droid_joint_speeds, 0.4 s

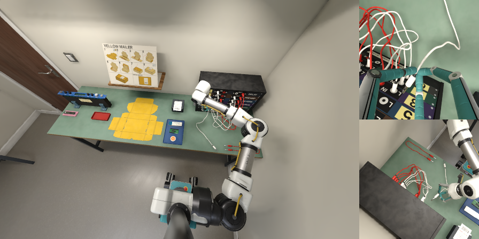R joints 104 23 -99 87 85 -97 -19, 689 -134 1032, 15 -29 -94, 17 95 -27, 0, tips 0 -11 199, 3 2 199, -4 3 201. Torso joints 350. Base. Camera 78 7 1859, 50 8 -86, 16 -99 0

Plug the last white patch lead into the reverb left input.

[0.03, 0.09, -0.09, -0.08, -0.07, 0.09, -0.57, 0.86, 0.000, -0.022, 0.014, 0.026, 0.015, 0.020, -0.027, 0.015, 0.021, 0.001, 0.000, 0.000, 0.000]
